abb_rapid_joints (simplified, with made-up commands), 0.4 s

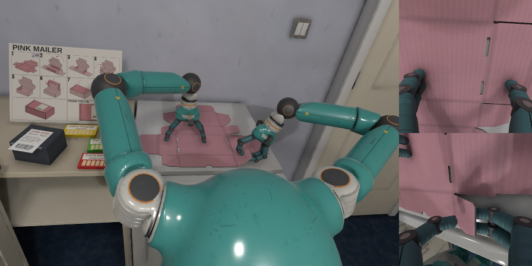R joints 118 89 -77 127 -65 61 -28, 424 -134 22, 0 46 -89, -2 -89 -46, 19, tips 0 -20 130, 12 16 131, -12 16 131. L joints 139 52 -98 89 -68 80 151, 551 73 16, 1 -1 -100, 2 100 -1, 126, tips 0 75 145, 12 -74 147, -12 -74 146. Torso joints 321. Base. Camera -311 214 627, 81 -18 -55, -15 -98 11
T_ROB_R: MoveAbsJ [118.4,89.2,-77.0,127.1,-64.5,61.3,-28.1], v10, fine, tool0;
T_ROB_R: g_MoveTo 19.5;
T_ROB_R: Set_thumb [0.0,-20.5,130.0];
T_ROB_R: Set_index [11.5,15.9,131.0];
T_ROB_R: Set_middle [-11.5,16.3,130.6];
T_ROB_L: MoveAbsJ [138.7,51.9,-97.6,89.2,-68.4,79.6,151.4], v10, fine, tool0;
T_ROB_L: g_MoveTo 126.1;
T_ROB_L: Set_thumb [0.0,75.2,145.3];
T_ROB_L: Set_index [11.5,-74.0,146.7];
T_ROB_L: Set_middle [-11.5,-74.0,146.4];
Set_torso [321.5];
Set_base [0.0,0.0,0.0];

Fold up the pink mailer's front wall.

T_ROB_R: MoveAbsJ [115.1,91.4,-75.8,127.2,-60.9,55.8,-33.1], v40, fine, tool0;
T_ROB_R: g_MoveTo 12.1;
T_ROB_R: Set_thumb [0.0,-14.2,130.1];
T_ROB_R: Set_index [11.5,14.7,130.1];
T_ROB_R: Set_middle [-11.5,14.7,130.7];
T_ROB_L: MoveAbsJ [138.2,51.7,-97.9,89.2,-68.5,79.0,151.7], v10, fine, tool0;
T_ROB_L: g_MoveTo 116.8;
T_ROB_L: Set_thumb [0.0,68.3,148.2];
T_ROB_L: Set_index [11.5,-71.4,147.6];
T_ROB_L: Set_middle [-11.5,-72.0,147.7];
Set_base [0.0,0.1,0.0];
